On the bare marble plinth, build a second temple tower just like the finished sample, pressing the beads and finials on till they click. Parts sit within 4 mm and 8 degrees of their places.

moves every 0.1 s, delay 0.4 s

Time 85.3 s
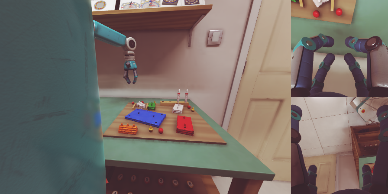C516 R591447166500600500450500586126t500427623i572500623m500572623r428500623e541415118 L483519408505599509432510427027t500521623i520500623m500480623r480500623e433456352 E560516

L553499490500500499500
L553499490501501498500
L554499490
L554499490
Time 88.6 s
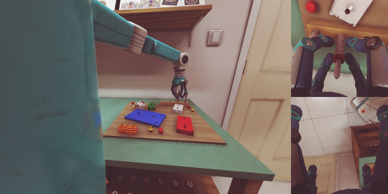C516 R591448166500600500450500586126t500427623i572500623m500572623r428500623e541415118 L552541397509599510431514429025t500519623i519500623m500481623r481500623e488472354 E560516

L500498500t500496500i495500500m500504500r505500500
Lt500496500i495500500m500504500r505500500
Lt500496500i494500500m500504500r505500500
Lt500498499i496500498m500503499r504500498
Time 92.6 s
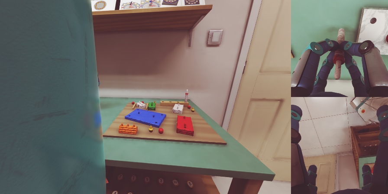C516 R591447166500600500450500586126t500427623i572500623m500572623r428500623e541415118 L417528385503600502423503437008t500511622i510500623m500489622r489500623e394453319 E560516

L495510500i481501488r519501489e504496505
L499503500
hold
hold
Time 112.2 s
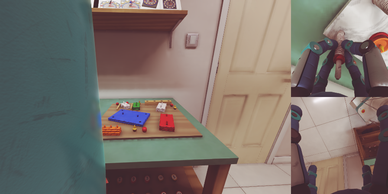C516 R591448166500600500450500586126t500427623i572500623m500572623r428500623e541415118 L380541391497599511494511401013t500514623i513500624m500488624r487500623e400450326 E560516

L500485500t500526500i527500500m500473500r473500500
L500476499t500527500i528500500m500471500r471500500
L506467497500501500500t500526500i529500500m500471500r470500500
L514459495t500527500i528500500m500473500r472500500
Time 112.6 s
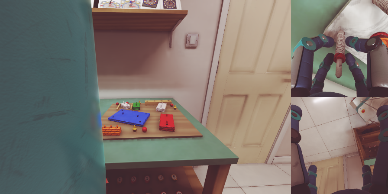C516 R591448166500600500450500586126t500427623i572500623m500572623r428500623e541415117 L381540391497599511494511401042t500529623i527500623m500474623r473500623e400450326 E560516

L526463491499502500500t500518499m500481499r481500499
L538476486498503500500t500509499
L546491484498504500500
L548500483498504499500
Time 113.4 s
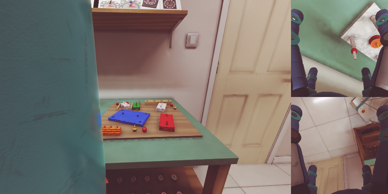C516 R591448166500600500450500586126t500427623i572500623m500572623r428500623e541415118 L402521383497600509488508401126t500571623i571500623m500430623r430500623e401436314 E560516

L549506483499504499500
L548506483498504499500
L548506483498504499500
L549506483498504499500
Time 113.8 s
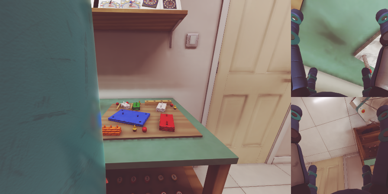C516 R591448166500600500450500586126t500427623i572500623m500572623r428500623e541415117 L423524376498600507482506402126t500571623i571500623m500430623r429500623e404432315 E560516

L549506483498504500500
L549506483498504500500
L548506484499503499500
L548505484499503499500
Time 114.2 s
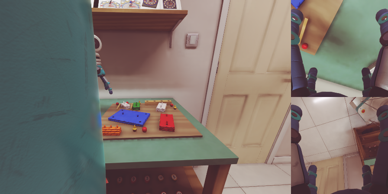C516 R591448166500600500450500586126t500427623i572500623m500572623r428500623e541415117 L445527369499600504477504403126t500571623i571500623m500430623r429500623e408432320 E560516

L547506484498504499500
L545508485498504499500
L533512489499503500500
L518516493500502500500
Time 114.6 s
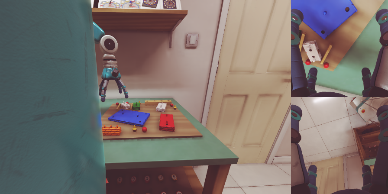C516 R591448166500600500450500586126t500427623i572500623m500572623r428500623e541415117 L466530362499600502472502404126t500571623i571500623m500430623r429500623e413437331 E560516

L506512497
L501505499
hold
hold
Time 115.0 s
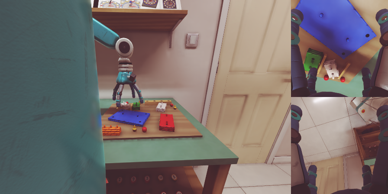C516 R591448166500600500450500586126t500427623i572500623m500572623r428500623e541415117 L480536357500600500467500405126t500571623i571500623m500430623r429500623e419447342 E560516

hold
hold
hold
Le497505501
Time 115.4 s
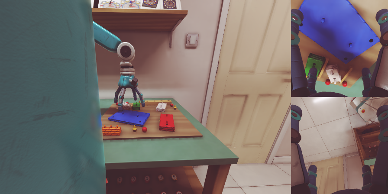C516 R591448166500600500450500586126t500427623i572500623m500572623r428500623e541415117 L481538356500600500467500406126t500571623i571500623m500430623r429500623e420448342 E560516

hold
Le497506501
hold
hold
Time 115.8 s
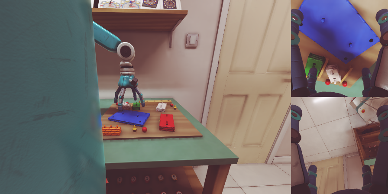C516 R591448166500600500450500586126t500427623i572500623m500572623r428500623e541415117 L481538357500600500467500405126t500571623i571500623m500430623r429500623e419449343 E560516

Le498505501
hold
hold
L499499500
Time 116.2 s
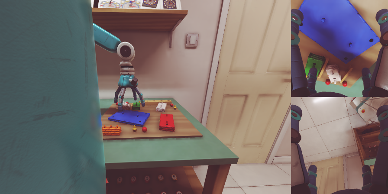C516 R591448166500600500450500586126t500427623i572500623m500572623r428500623e541415117 L481538356500600500467500405126t500571623i571500623m500430623r429500623e418450343 E560516

hold
hold
hold
Li502500499r498500499
Li509500496m500499500r492500497
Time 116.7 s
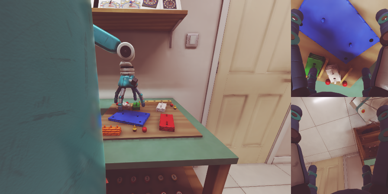C516 R591448166500600500450500586126t500427623i572500623m500572623r428500623e541415117 L481538357500600500467500405126t500571623i571500623m500430623r429500623e418452343 E560516

Lt500501500i514500493m500498500r483500492
Li517500491m500498500r481500490
Lt500501500i517500490r483500489
Lt500501500i513500491r488500491
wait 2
L500500500t500499500m500501500r499500499
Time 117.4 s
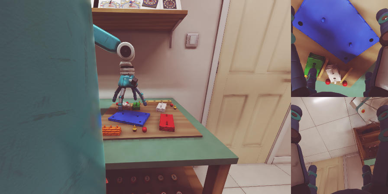C516 R591448166500600500450500586126t500427623i572500623m500572623r428500623e541415117 L481538357500600500467500405126t500572623i586500616m500428623r413500615e418452343 E560516

L500506500t500497501m500505502
L501514500t500492503i499500501m500512504r503500503
L502522500t500499500i501500499m500501500r499500500
L502526500
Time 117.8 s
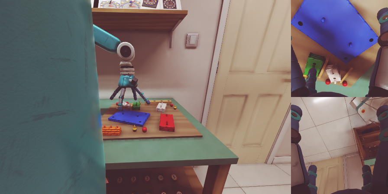C516 R591448166500600500450500586126t500427623i572500623m500572623r428500623e541415117 L481538357500600500467500405126t500573623i595500609m500427623r404500609e418451343 E560516

L501524499
L500520499500499500500
L500514500
L499510500
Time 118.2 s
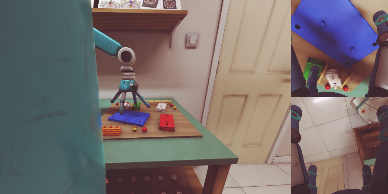C516 R591448166500600500450500586126t500427623i572500623m500572623r428500623e541415117 L481545357500600500467500405121t500568625i596500609m500434625r404500609e421454346 E560516

L499505500
L500501500
hold
hold
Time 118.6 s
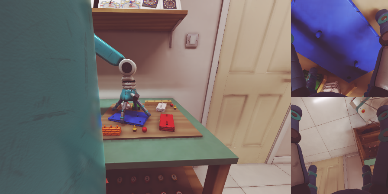C516 R591448166500600500450500586126t500427623i572500623m500572623r428500623e541415117 L481553357500600500468500405126t500571623i595500610m500430623r405500610e424457349 E560516

hold
hold
Lt500495500i501500499m500505500
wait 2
Lt500497500m500504500
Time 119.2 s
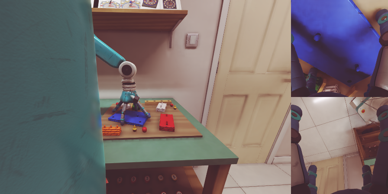C516 R591448166500600500450500586126t500427623i572500623m500572623r428500623e541415117 L482554357500600500468500405125t500570623i595500610m500431623r405500610e424458349 E560516

Lt500497500m500504500
Lm500504500
Lt500497500m500504500
Lt500497500m500504500
Lt500501500m500504500
Lt500492501i501500499m500513501r500500499
Lt500482501i498500501m500527500r502500502
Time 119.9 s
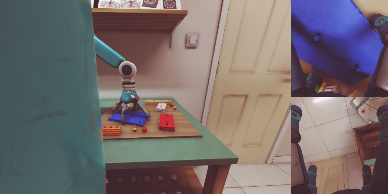C516 R591448166500600500450500586126t500427623i572500623m500572623r428500623e541415117 L482554357500600500468500405110t500563623i594500610m500439623r405500610e424458349 E560516

Lt500472500i496500504m500538497r505500504
Li494500504r506500504
Lt500472499i495500504m500539495r506500504
L499497500i495500504r506500504
L499492500i494500504
L499483500i495500503
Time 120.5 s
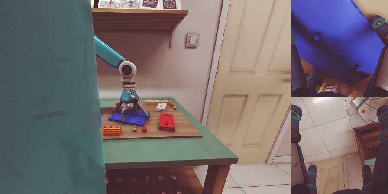C516 R591448166500600500450500586126t500427623i572500623m500572623r428500623e541415117 L482554357500600500468500405104t500560623i591500613m500443624r409500613e424458349 E560516

L497473501
L488467505500499500500i494500504r506500504
L476465510500498500500
L465469514500497500500
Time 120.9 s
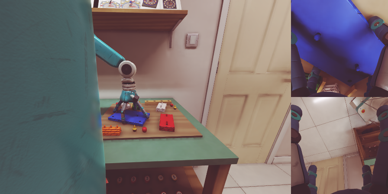C516 R591448166500600500450500586126t500427623i572500623m500572623r428500623e541415117 L481552357500600500468500405103t500560624i589500615m500443624r411500614e423456348 E560516

L458478517499496500500e473486471
L454485519499496500500e476490472
L453488519500496500500e480491474
L452489517500496500500
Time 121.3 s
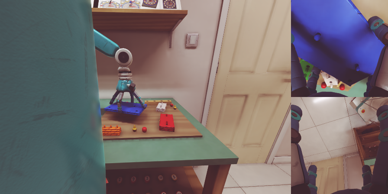C516 R591448166500600500450500586126t500427623i572500623m500572623r428500623e541415117 L474539360500600501470501405103t500560624i589500615m500443624r411500615e413448338 E560516

L452489516500496500500
L451489516500495500500
L451489515500495500500
L450490513500496500500
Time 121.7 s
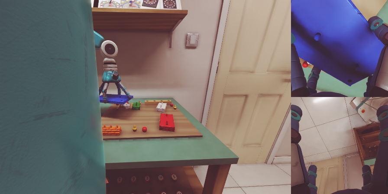C516 R591448166500600500450500586126t500427623i572500623m500572623r428500623e541415117 L457533367500600500475500403103t500560624i589500615m500443624r411500615e406445329 E560516

L450490512500496501500
L450490511500496501500e491503487
L450491509500496500500
L449491507500496500500
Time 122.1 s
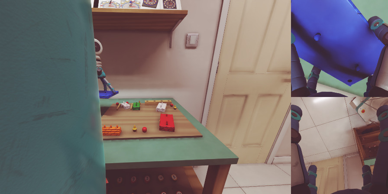C516 R591448166500600500450500586126t500427623i572500623m500572623r428500623e541415117 L433528374501600500482500402103t500560624i589500615m500443624r411500615e399442318 E560516

L448491505500496500500
L448492504500496500500
L448492503500496500500
L449492502500496500500
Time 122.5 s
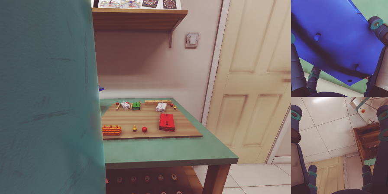C516 R591448166500600500450500586126t500427623i572500623m500572623r428500623e541415117 L411524379500600500488500401103t500560624i589500615m500443624r411500615e396443313 E560516

L449492501500496501500e500503505
L449493501500496501500e502505508
L451494502501496501500
L463500502501497500500
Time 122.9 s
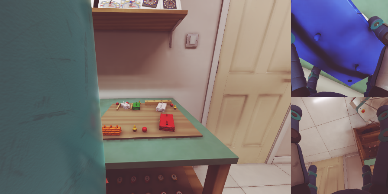C516 R591448166500600500450500586126t500427623i572500623m500572623r428500623e542415118 L389521380501600500494500400103t500560624i589500615m500443624r411500615e394446312 E560516

L478509501500498500500
L492511501
L498506501
hold
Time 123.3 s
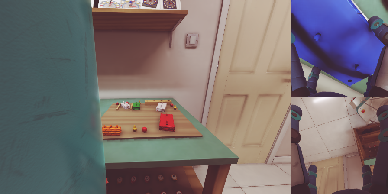C516 R591448166500600500450500586126t500427623i572500623m500572623r428500623e541415118 L367519380500600500500500400103t500560624i589500615m500443624r411500615e394450316 E560516

hold
L500498499
hold
hold
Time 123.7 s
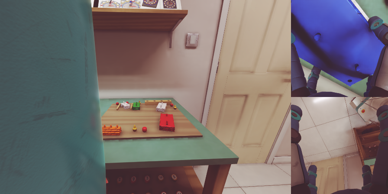C516 R591448166500600500450500586126t500427623i572500623m500572623r428500623e541415118 L364523381500600500501500400103t500560624i589500615m500443624r411500615e394452318 E560516

hold
hold
L501499500
hold
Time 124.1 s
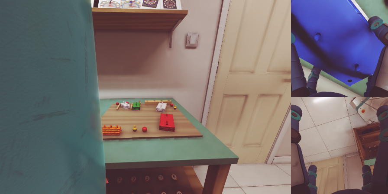C516 R591448166500600500450500586126t500427623i572500623m500572623r428500623e541415118 L364523381500600500501500400103t500560624i589500615m500443624r411500615e394452317 E560516

L500499500
hold
hold
hold
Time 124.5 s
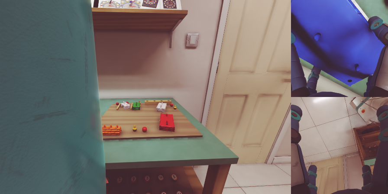C516 R591448166500600500450500586126t500427623i572500623m500572623r428500623e542415118 L364523381500600500501500400103t500560624i589500615m500443624r411500615e394452317 E560516

L500501500
L501504499501500500500
L501505498
L500504498501501501500
